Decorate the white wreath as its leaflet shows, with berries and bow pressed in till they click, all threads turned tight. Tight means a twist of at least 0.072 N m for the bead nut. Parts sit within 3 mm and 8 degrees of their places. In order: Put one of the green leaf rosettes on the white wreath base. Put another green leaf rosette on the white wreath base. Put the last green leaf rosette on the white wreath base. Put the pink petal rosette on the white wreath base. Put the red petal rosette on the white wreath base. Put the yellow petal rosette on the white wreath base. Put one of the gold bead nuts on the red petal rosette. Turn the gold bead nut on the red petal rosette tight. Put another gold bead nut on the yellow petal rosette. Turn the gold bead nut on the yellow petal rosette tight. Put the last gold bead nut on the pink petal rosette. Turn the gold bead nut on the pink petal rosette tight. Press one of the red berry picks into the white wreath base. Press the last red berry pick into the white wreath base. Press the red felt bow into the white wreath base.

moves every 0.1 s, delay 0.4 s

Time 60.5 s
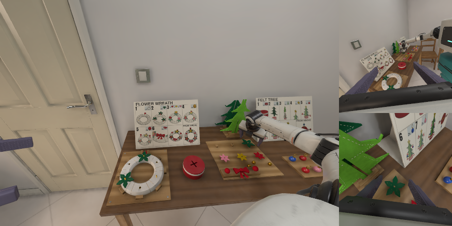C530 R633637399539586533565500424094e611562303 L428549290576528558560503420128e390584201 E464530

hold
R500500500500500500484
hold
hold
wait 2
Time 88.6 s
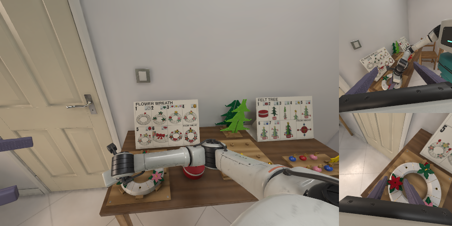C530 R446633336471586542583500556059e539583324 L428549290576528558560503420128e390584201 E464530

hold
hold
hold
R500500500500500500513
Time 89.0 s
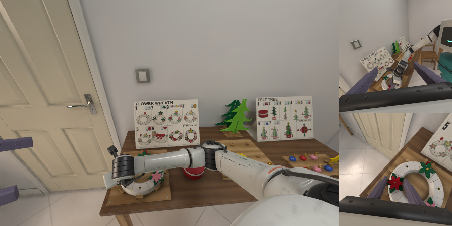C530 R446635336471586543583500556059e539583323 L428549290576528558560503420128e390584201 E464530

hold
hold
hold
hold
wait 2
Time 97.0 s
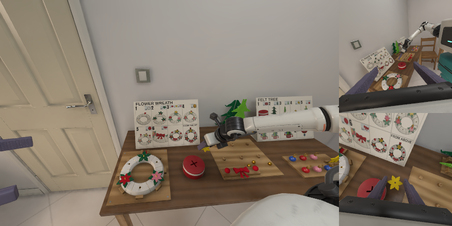C530 R545621370484586548595500532059e616529301 L428549290576528558560503420128e390584201 E464530

R448501499500495500500
R449501499500496500500
R449500499500496500500
R448500499501495500500
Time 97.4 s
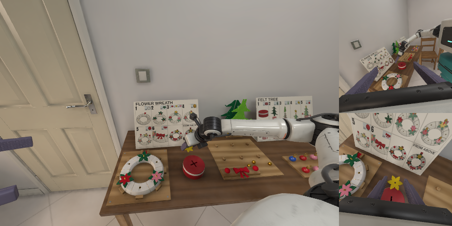C530 R522621370480586547592500540059e607549312 L428549290576528558560503420128e390584201 E464530

R448500499501495500500e456518515
R448500499500495501500
R448500500500495501500
R449501499500495500500
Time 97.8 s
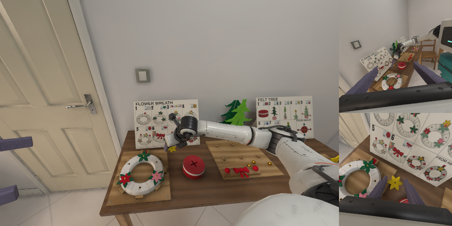C530 R499621369477586545589500546059e590567321 L428549290576528558560503420128e390584201 E464530

R454504499501495500500
R465512499501496501500
R478519500
R490518500
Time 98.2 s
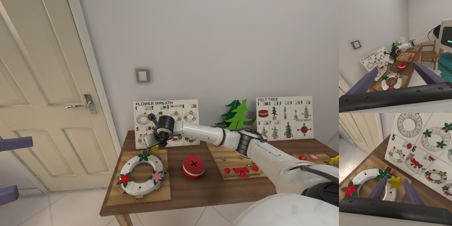C530 R473621369474586543585499553059e564575328 L428549290576528558560503420128e390584201 E464530

R498514500
R501508500
hold
hold
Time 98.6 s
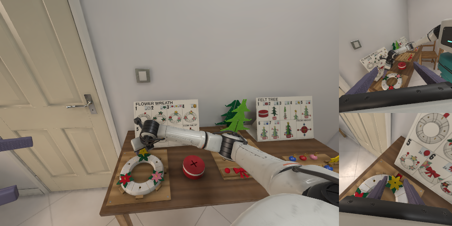C530 R462627369472586543583499556059e555577328 L428549290576528558560503420128e390584201 E464530

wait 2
R500504500
R500508500
R500510500
R500509500
R500507499
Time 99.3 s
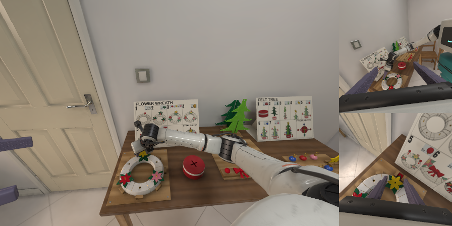C530 R462630369471586543583500556059e555579327 L428549290576528558560503420128e390584201 E464530

R500505500
hold
R500501500
hold
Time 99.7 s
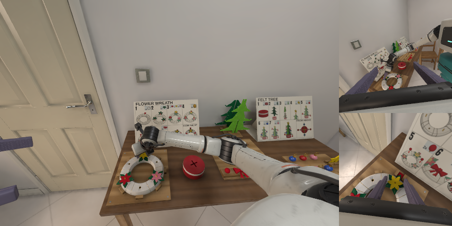C530 R462634369471586543583500556059e555580326 L428549290576528558560503420128e390584201 E464530

hold
R500500500500500500513
hold
hold
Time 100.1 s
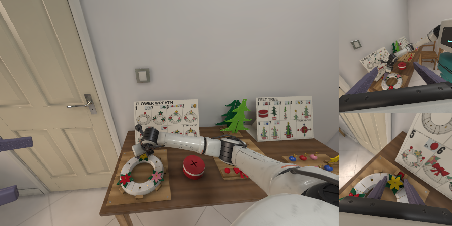C530 R462635369471586543583500556059e555581326 L428549290576528558560503420128e390584201 E464530

hold
R500498500
R500493500
R500489500
R500489500
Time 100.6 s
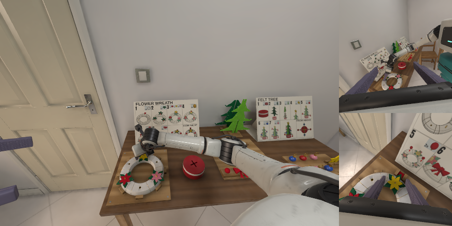C530 R462635369471586543583500556072e555581326 L428549290576528558560503420128e390584201 E464530

R500491500
hold
hold
hold
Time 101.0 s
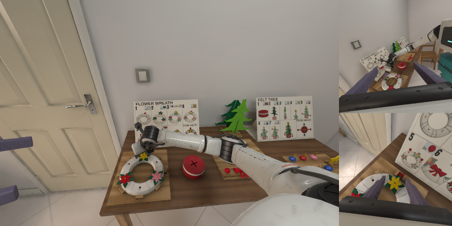C530 R462631369471586543583500556072e555579327 L428549290576528558560503420128e390584201 E464530

R500489500499500499460
R503479500498501499460
R517478499497503498460
R535483497496505497500
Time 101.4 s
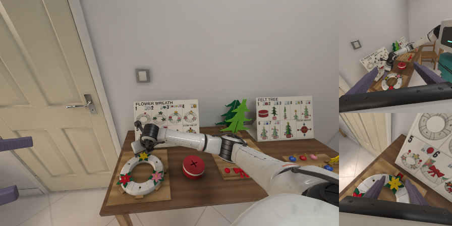C530 R462630369471586543583500556072e555579327 L428549290576528558560503420128e390584201 E464530

R546490496495505497470
R551498496495505497500
R553501496495505497500
R554501495494505497500
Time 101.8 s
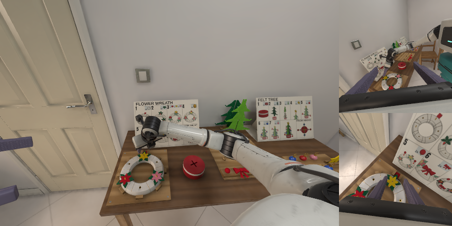C530 R468622369475588541584500554047e556576328 L428549290576528558560503420128e390584201 E464530

R554501495494505497500
R554501496495505497500
R553501496495505497500
R553501496495505498500
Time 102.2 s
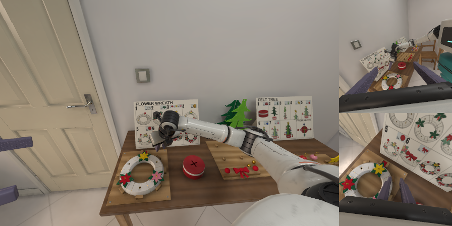C530 R490621367481591536588500547028e573572327 L428549290576528558560503420128e390584201 E464530

R553500495494505498500
R553500495494505497500
R553501496495505497500
R553500496495505498500
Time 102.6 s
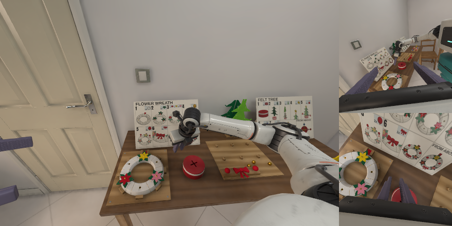C530 R514621365487594530592500540028e591564322 L428549290576528558560503420128e390584201 E464530

R553500496494505498500
R553500496494505498500
R553500496495505499500
R553500495495505499500
